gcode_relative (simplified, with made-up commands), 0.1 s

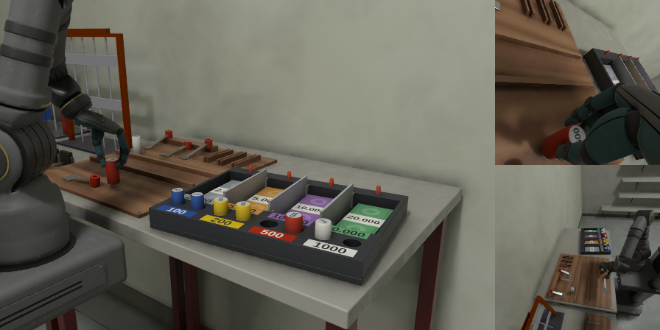R 313 122 58, 0 0 -100, 60 -80 0, 19, tips 11 26 106, 20 57 107, 3 59 107. Base. Camera -234 -670 324, 76 59 -29, 61 -79 -1

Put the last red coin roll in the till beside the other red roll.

G91 G1 X9.1 Y-16.8 Z9.7 A0.0 B0.0 C1.2 S4.3
